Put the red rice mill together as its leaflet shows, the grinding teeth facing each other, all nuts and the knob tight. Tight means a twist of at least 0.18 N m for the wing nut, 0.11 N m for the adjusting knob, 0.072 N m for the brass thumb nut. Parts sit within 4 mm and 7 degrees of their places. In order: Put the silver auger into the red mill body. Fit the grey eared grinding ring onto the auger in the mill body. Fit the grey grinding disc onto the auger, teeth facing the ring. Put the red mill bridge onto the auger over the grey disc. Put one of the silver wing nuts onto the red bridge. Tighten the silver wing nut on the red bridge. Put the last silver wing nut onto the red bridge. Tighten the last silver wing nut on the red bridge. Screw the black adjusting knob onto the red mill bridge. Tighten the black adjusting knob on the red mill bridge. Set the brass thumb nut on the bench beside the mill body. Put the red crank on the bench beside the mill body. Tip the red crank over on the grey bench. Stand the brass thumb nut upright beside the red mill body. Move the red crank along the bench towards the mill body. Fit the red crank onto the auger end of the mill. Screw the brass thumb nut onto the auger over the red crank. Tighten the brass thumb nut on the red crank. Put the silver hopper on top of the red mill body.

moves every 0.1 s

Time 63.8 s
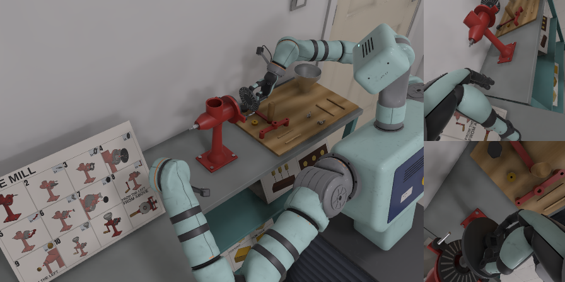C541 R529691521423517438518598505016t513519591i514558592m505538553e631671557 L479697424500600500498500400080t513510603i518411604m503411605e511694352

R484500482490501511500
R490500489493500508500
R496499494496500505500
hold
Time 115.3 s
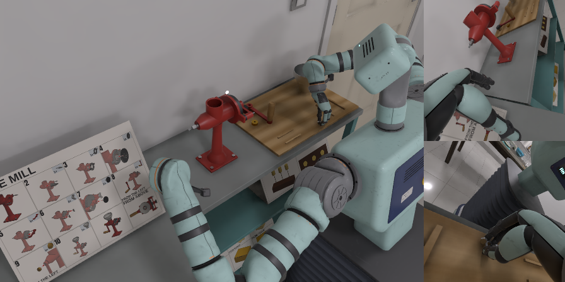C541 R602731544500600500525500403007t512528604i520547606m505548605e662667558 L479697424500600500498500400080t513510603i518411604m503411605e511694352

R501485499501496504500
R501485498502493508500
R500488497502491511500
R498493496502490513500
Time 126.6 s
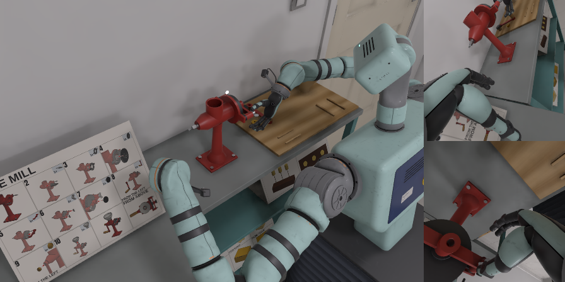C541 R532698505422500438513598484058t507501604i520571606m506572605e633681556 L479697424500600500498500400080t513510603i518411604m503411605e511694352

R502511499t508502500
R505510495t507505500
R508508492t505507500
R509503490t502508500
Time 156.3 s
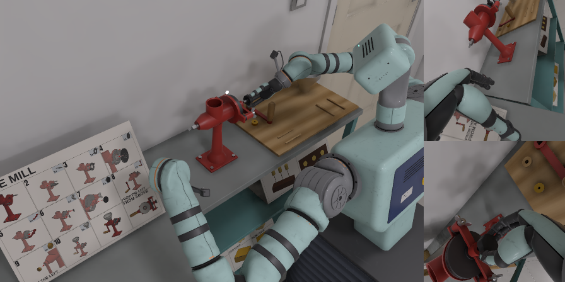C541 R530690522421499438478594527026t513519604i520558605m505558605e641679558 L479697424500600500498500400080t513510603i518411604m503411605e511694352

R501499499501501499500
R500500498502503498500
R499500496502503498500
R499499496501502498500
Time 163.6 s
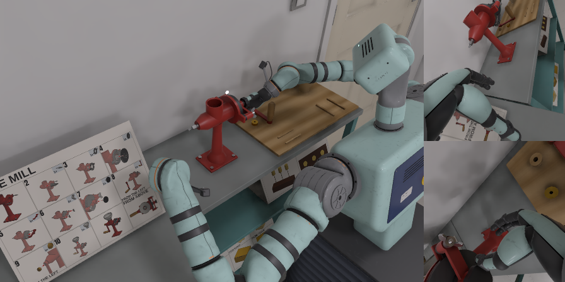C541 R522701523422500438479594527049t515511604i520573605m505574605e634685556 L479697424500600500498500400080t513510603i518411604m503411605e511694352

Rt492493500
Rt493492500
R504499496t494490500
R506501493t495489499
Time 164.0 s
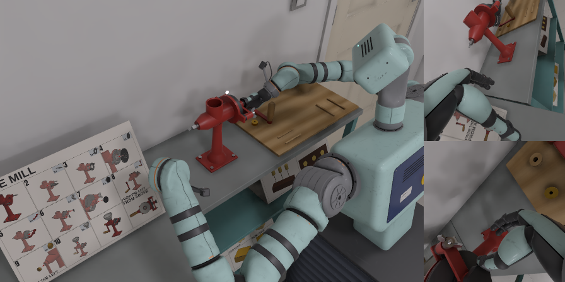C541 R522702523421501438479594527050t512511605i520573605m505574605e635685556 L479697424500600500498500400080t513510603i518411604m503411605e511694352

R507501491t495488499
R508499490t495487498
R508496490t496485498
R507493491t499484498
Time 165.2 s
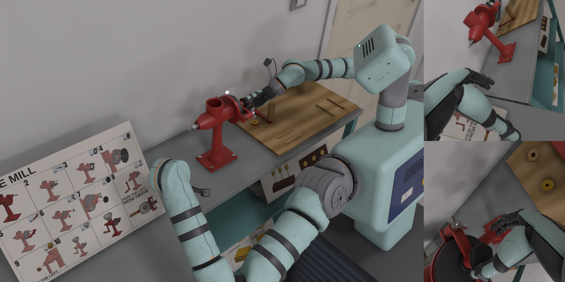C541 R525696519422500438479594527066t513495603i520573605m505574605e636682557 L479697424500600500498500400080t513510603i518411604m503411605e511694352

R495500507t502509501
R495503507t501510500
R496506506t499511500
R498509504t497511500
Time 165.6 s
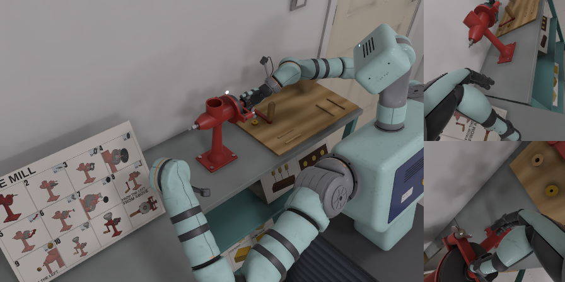C541 R522697523422500438479594527060t519501604i520573605m505574605e634682556 L479697424500600500498500400080t513510603i518411604m503411605e511694352

R501509500t495508500
R503508498t493507500
R504507495t492504500
R506506493t491501500
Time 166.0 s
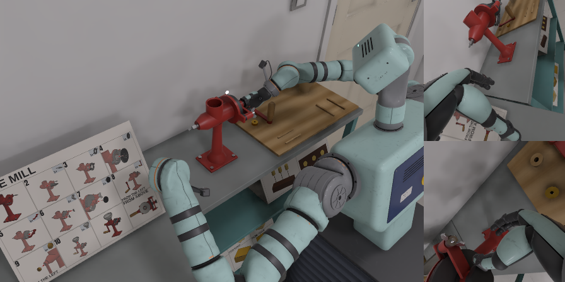C541 R522701523422500438479594527050t518510604i520573605m505574605e634685556 L479697424500600500498500400080t513510603i518411604m503411605e511694352

R507504492t491498500
R507500491t492495500
R507497490t493492500
R507494490t495490500
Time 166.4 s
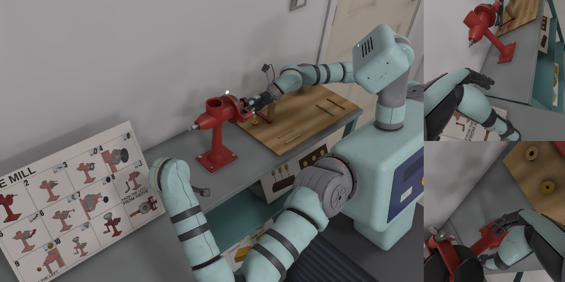C541 R524703520422500438479594527047t509514604i520573605m505574605e636685556 L479697424500600500498500400080t513510603i518411604m503411605e511694352

R506492492t498488500
R504490495t502487500
R502489498t504489500
R501489501t506491500
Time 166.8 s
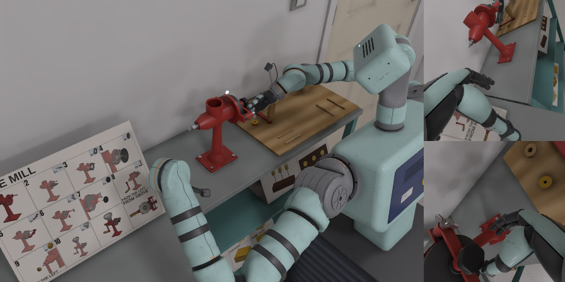C541 R526699518422500438479594528057t505504604i520573605m505574605e637684556 L479697423500600500498500400080t513510603i518411604m503411605e511694352

R499490503t508494500
R497492505t510497500
R496494507t510500500
R495497508t509503500
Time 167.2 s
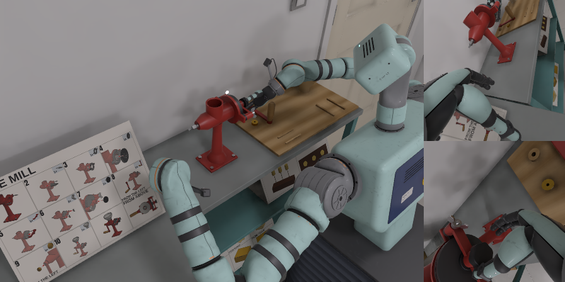C541 R525696520422500438478594528065t511496604i520573605m505574605e635682557 L479697424500600500498500400080t513510603i518411604m503411605e511694352

R495500508t507505501
R496504508t504507501
R497506506t501508501
R498507503t498509500
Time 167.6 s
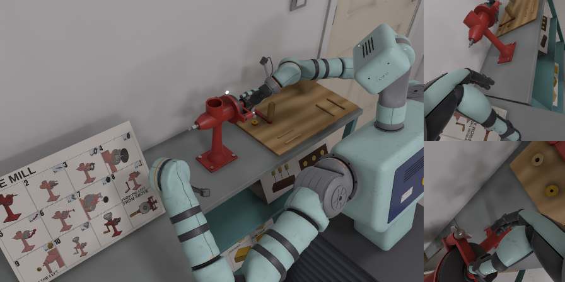C541 R522697523422500438479594527062t519498604i520573605m505574605e634683556 L479697424500600500498500400080t513510603i518411604m503411605e511694352

R500508500t497509500
R502509499t495508500
R504509497t494506500
R506507494t492504500
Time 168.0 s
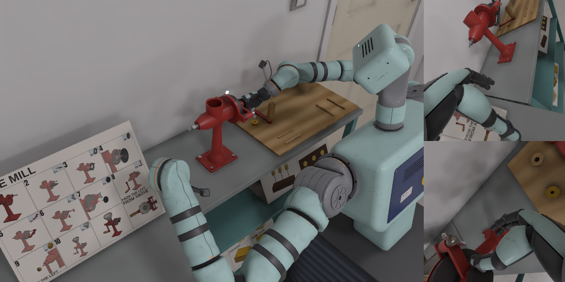C541 R522701523422500438479594527054t521507604i520573605m505574605e634685556 L479697424500600500498500400080t513510603i518411604m503411605e511694352

R507503491t491501500
R508500490t489498500
R508498490t488494500
R507495490t489491500
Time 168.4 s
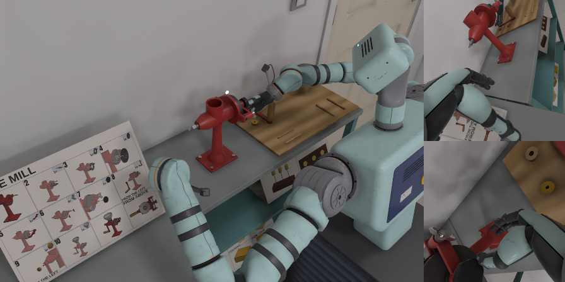C541 R524703521421500438479594527046t515514604i520573605m505574605e636686556 L479697424500600500498500400080t513510603i518411604m503411605e511694352

R507494489t492488500
R508497489t497487500
R506489494t501490499
R500468505t505499500
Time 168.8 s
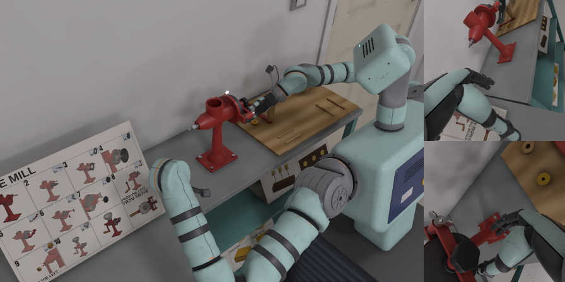C541 R527700516421500438479594527059t506502604i520573605m505574605e637684556 L479697423500600500498500400080t513510603i518411604m503411605e511694352

R498464508503499503500t506502500
R499480504509499507500t505504501
R501494500510500508500
hold
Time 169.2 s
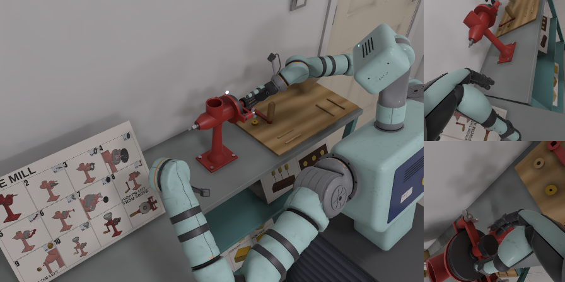C541 R526691519422501437473590535057t512504604i520573605m505574605e637679557 L479697424500600500498500400080t513510603i518411604m503411605e511694352

R502499500
hold
hold
Rt501504500i500495500m501495500
hold
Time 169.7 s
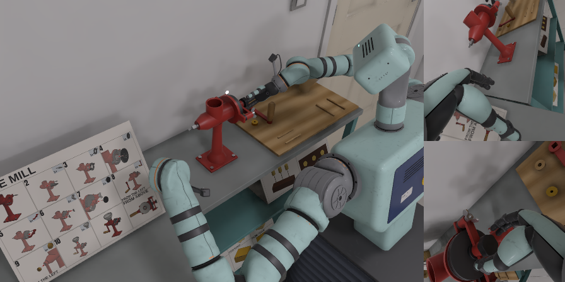C541 R526691519422500438471588537055t512505605i520573605m505574605e637680557 L479697424500600500498500400080t513510603i518411604m503411605e511694352

Ri500495500
Rt500504500i500495500m500495500
Rt500504500i500495500m500495500
Rt500504500i500495500m500495500
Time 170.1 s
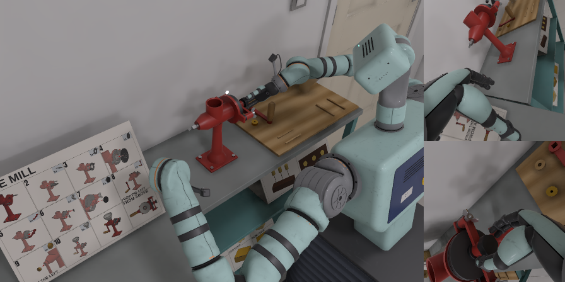C541 R526691519422500438471588537043t513510605i520566605m506567605e637680557 L479697424500600500498500400080t513510603i518411604m503411605e511694352

Rt500504500i500495500m500495500
Rt500504500i500495500m500495500
Rt500504500i500495500m500495500
Rt500505500i500495500m500495500
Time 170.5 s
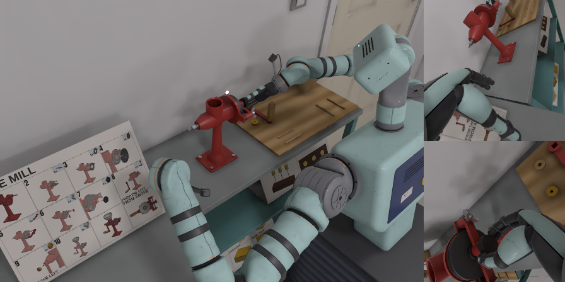C541 R526691519422500438471588537033t513515605i520560605m506561605e637680557 L479697424500600500498500400080t513510603i518411604m503411605e511694352

Rt500505500i500495500m500495500
Rt500505500i500495500m500495500
Rt500505499i500498499m500498499
Rt501513497i499495498m499495498
Rt502521494i499491497m499491496
Rt502522494i499490497m499490496
Rt502522494i499488497m500489496
hold
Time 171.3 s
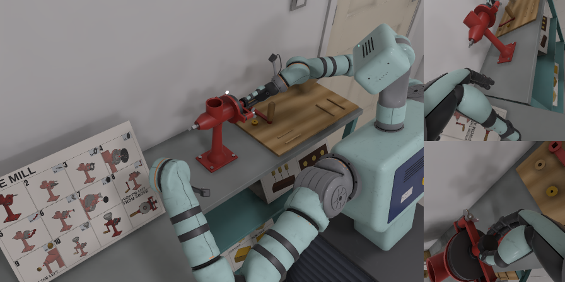C541 R526691519422500438471588537026t513518604i521556605m506557605e637680557 L479697424500600500498500400080t513510603i518411604m503411605e511694352

hold
Ri498489497
hold
R501499500498500499500
R501499500494500496500
R501499500492500494500
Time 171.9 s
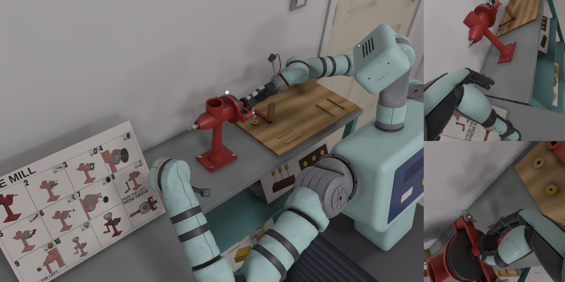C541 R526691519422500438472590535026t512518605i520556605m506557605e637680557 L479697424500600500498500400080t513510603i518411604m503411605e511694352

R501498499491500493500
R501498499489500491500
R501499499485500488500
R502499499483500487500t505522493i498490497m499489496
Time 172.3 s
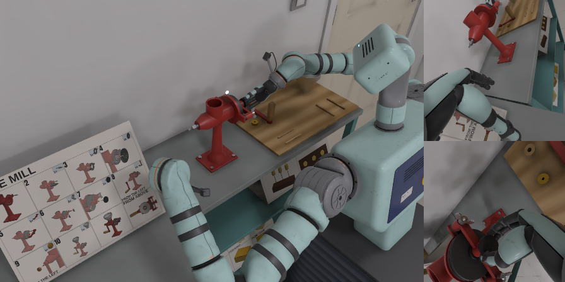C541 R526691519422500438487598516026t510518604i520555605m506558605e635679557 L479697424500600500498500400080t513510603i518411604m503411605e511694352

R502498499482500486500
R501498499482500486500
R501498499482500486500t507522493
R502498499483500486500
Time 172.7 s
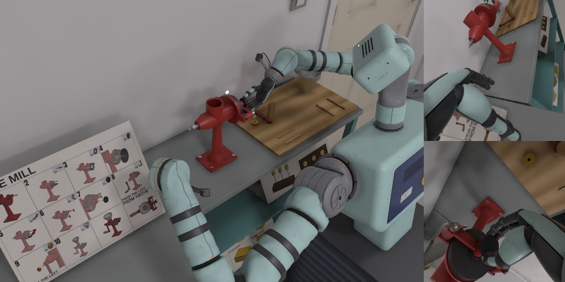C541 R526691519422500438508599489025t509519604i520555605m506558605e631679556 L479697424500600500498500400080t513510603i518411604m503411605e511694352

R502498499483500486500t509522494m499488496
R502498499482500486500
R502498499481500486500t512522494
R502497499481500486500
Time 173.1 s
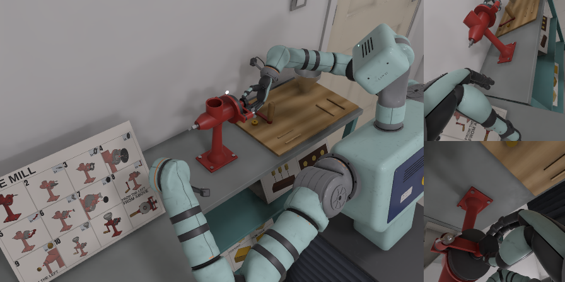C541 R526691519422500438529589464025t506520604i521555605m506558605e627680555 L479697424500600500498500400080t513510603i518411604m503411605e511694352

R501498499482500485500t515521494i497490497m499487495
R501497498486499489500
R502497498493500495500
R503495497t503517495m499485494
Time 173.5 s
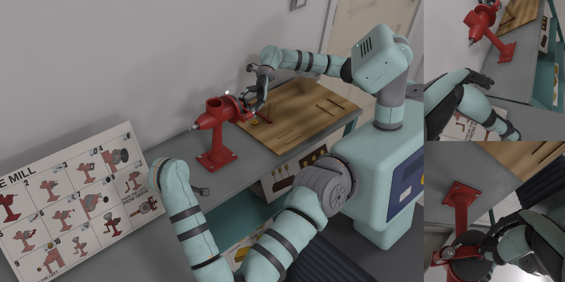C541 R525692519422500438542575448018t521526603i520553605m505559606e623682553 L479697424500600500498500400080t513510603i518411604m503411605e511694352

Rt497512496i498491497m499484494
Rt493509498
R503497498
R503497498t492509497
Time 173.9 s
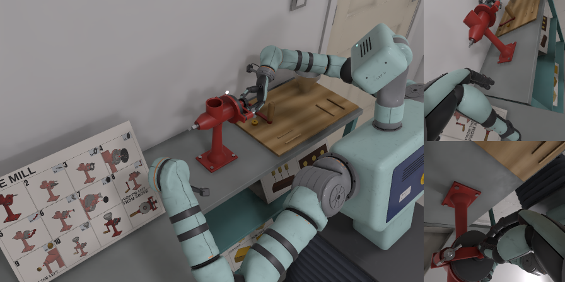C541 R525692519422500438542574448015t521527603i519552604m504558605e623682553 L479697424500600500498500400080t513510603i518411604m503411605e511694352

hold
Rt492511496i499494498m501486494
Rt496509497i499495498m501487495
Rt496504499i500498499m500494498
Rt500500501i500501500m499500500
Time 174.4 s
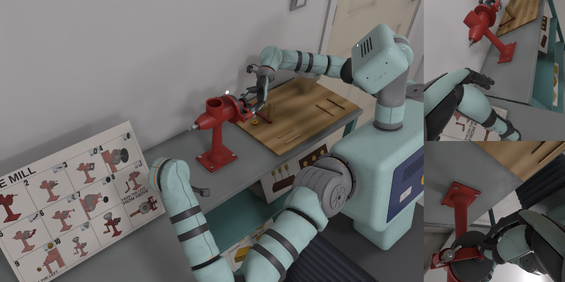C541 R525692519421500438542574447016t522526603i519552604m505558605e623682553 L479697424500600500498500400080t513510603i518411604m503411605e511694352

Rt500499500m499501500
Rt499498500i499501500m499501500
Rt498497500i499501500m499502500
Rt498496500i499503500m499503500
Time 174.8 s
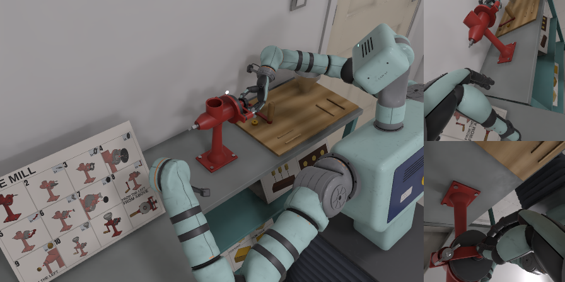C541 R526692519422500438542574447022t523523603i519556605m504561606e623682553 L479697424500600500498500400080t513510603i518411604m503411605e511694352

Rt493487501i500512500m500510499
Rt491485501i500514500m501507500
Rt489486501i501512500
Rt495495500i501504500m501501500
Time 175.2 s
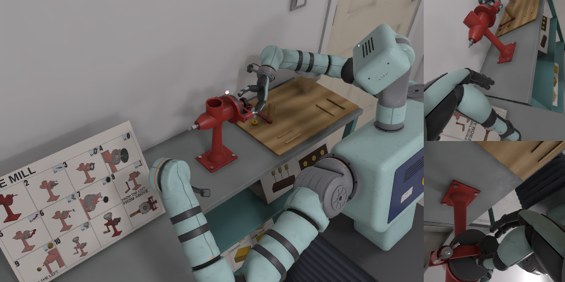C541 R526691519422500438542574448047t513509604i520569605m504568606e623682553 L479697424500600500498500400080t513510603i518411604m503411605e511694352

Rt498500500i501499500m501500500
hold
Rt500502500
hold
R502497499508500506500
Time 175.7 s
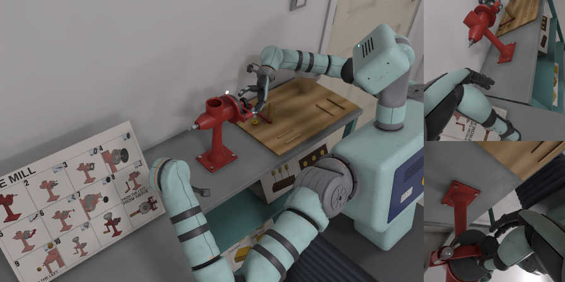C541 R526691519422500438541575448044t513511604i520567605m505568605e623682553 L479697424500600500498500400080t513510603i518411604m503411605e511694352

R502496499518500514500
R502496498523499519500
R502497499524500520500
R502498500517500514500
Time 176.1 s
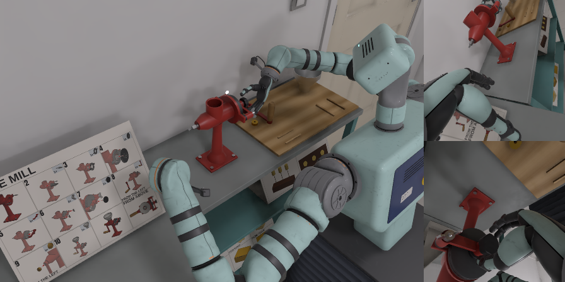C541 R526691519422500438520595475044t513511604i520567605m505568605e628680555 L479697424500600500498500400080t513510603i518411604m503411605e511694352

R502498500507500506500
R501499500
hold
Rt500501500i500499500m500499500
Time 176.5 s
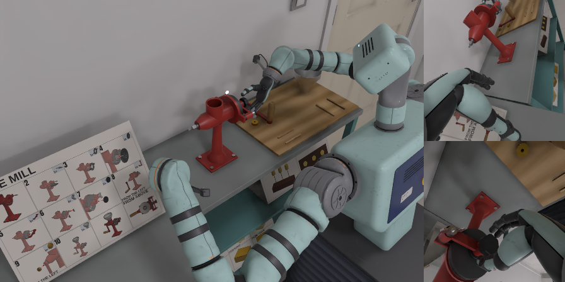C541 R526691519422500438515597481044t513511604i520567605m505568605e629679556 L479697424500600500498500400080t513510603i518411604m503411605e511694352

Rt500505500i500495500m500495500
hold
Ri500495500m500495500
Rt500504500i500496500m500495500
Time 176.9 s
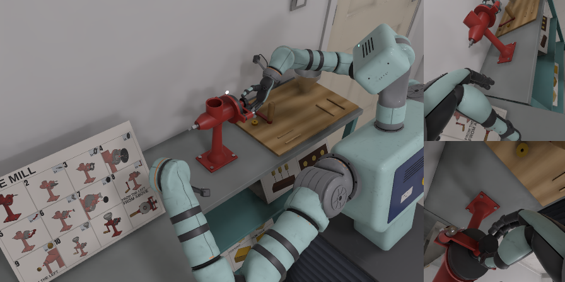C541 R526691519422500438515597481035t513515604i520562605m505563605e629679556 L479697424500600500498500400080t513510603i518411604m503411605e511694352

Rt500504500i500496500m500495500
Ri500496500m500495500
Rt500501500i500496500m500495500
Rt500499500i500496500m500500499
Rt500501500i499500500m500498499
Rt500509498i499498499m500495498
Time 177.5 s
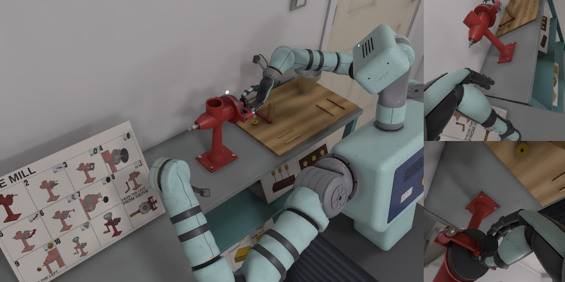C541 R526691519422500438515597481029t513517604i520558605m505559605e629679556 L479697424500600500498500400080t513510603i518411604m503411605e511694352

Rt501516497i499495499m500492498
Rt501517496i499493498m500491497
hold
Rt501512498i499494499m500492498
hold
Rt500513497
hold
R501498499495500495500
R501498499487500490500
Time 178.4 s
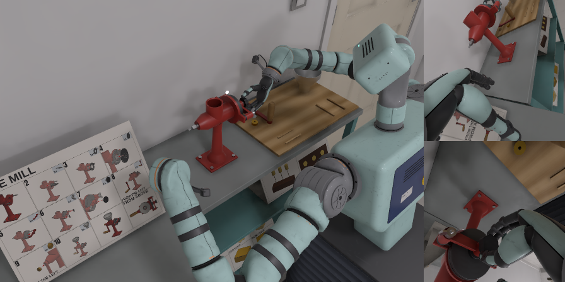C541 R526691519422500438520595475026t512519604i520557605m506559606e629679555 L479697424500600500498500400080t513510603i518411604m503411605e511694352

R502498500483500487500t501513497
R502498499483500486500t503515496i499494498m499490496
R502497499488500490500t506517496i499493498m499489496
R502497499494500496500t507518495m499488495
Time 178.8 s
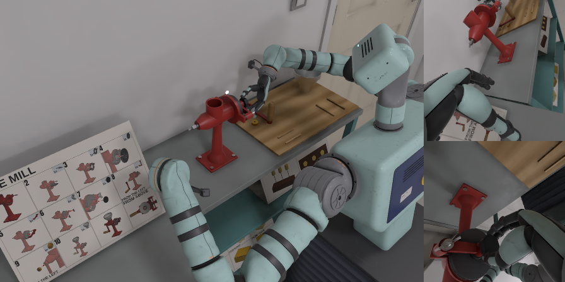C541 R526691519422501438535583457026t508520604i521557605m506559606e625680554 L479697424500600500498500400080t513510603i518411604m503411605e511694352

Rt508518496m499488496
Rt509518496i498492498
hold
R502498499
R502498499498500499500t510520494i498490497m499486495
R502498499493500495500t510521493
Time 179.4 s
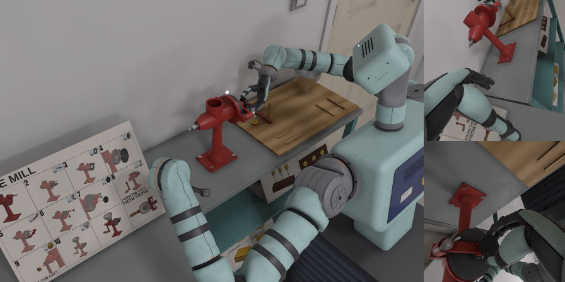C541 R526691519422500438535583456026t509520604i521557605m506559606e625681554 L479697424500600500498500400080t513510603i518411604m503411605e511694352

R501498499490500492500t510522493
Rt511522493
hold
hold
Rt509514497i498493499m499490497
